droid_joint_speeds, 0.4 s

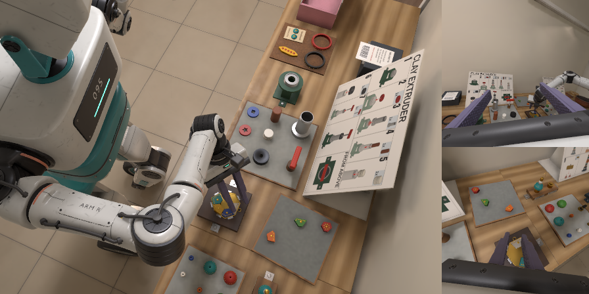R joints 96 9 -113 100 -111 93 139, 482 -96 65, 39 -40 -83, -72 -70 0, 31. L joints -15 31 91 143 -52 86 6, 266 321 391, 81 -58 -7, -53 -78 33, 128. Torso joints 344. Base. Camera 481 -360 1011, -7 40 -91, 98 19 1

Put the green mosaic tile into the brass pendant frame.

[0.06, 0.10, -0.18, -0.24, -0.36, -0.51, -0.78, 0.76, 0.00, -0.01, 0.00, 0.00, 0.00, 0.00, -0.01, 0.00, 0.003, 0.000, 0.000, 0.000]
